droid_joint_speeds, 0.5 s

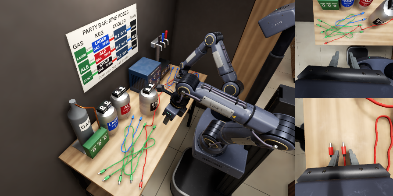R joints 13 41 -14 102 21 42 -130, 437 -264 804, 0 43 -90, 100 -1 0, 31. L joints -11 -27 -8 107 -23 85 -5, 277 330 1163, 26 -2 -97, -8 -100 0, 31. Torso joints 498. Base. Camera 106 814 1759, 36 -64 -68, -86 -50 1

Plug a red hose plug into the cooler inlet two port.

[0.01, 0.02, 0.01, -0.01, 0.00, -0.01, -0.01, 1.00, 0.00, 0.00, 0.00, 0.00, 0.00, 0.00, 0.00, 0.72, 0.000, 0.000, 0.000, 0.000]
